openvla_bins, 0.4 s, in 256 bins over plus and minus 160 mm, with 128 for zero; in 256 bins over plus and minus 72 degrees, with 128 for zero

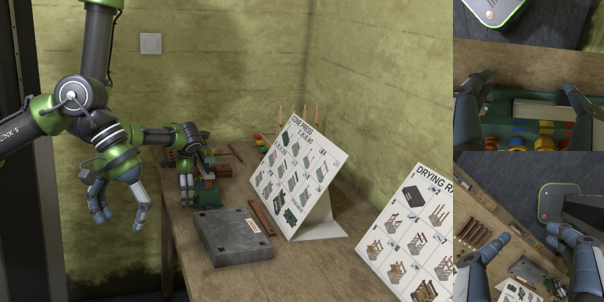R -197 128 825, -5 93 36, -91 -19 37, 57, tips 0 -38 145, 12 37 146, -12 36 146. L -144 142 1494, -5 93 36, -25 -36 90, 117, tips 0 68 145, 12 -66 147, -12 -66 147. Base. Camera 700, 5 -93 -36

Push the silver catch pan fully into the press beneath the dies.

128 128 128 128 128 128 116 128 128 128 128 128 128 128 128 128 116 115 119 128 128 128 233 128 128 128 128 128 128 128 128 128 128 128 128
